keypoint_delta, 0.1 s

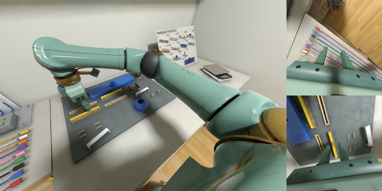R -246 315 272, 2 100 0, 60 -1 -80, 26. L -470 245 -45, 0 100 1, -51 0 -86, 43. Base. Head -37 44. Camera 403, 0 70 72, 100 0 0

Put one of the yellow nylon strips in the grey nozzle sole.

R480518494498499502498500502 L501500500 B500500500
